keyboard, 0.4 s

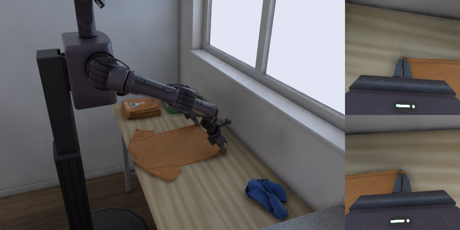R 253 866 1303, 41 90 17, 38 0 -93, 3. L 140 868 1586, 40 90 17, 37 1 -93, 2. Base. Camera 892, -1 45 89, 100 1 0

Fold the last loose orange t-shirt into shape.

R> d34 f2 w14 l1 x1 L> d34 f2 w14 l1
